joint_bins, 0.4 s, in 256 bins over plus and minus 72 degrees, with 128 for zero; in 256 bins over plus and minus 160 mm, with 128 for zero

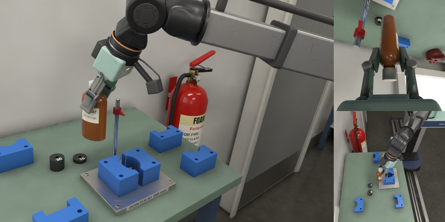R joints 34 98 163 134 -13 -77 31, 714 -506 197, 18 -39 -90, 90 43 0, 37. Torso joints 651. Camera 1034 25 472, -65 -64 -42, -74 67 13

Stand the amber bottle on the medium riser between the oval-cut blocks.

122 126 113 114 117 118 164 68 128
